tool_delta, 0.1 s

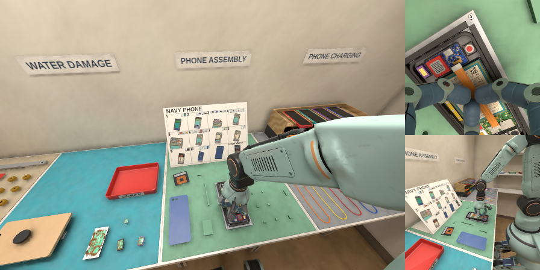R 116 554 234, 0 100 -2, -63 1 77, 5, tips 0 -11 132, 10 6 132, -9 4 132. Base. Camera 576, 0 64 77, 100 0 0

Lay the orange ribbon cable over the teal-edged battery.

R500501504500500500497t500500499i498499498m501501499 B500500500
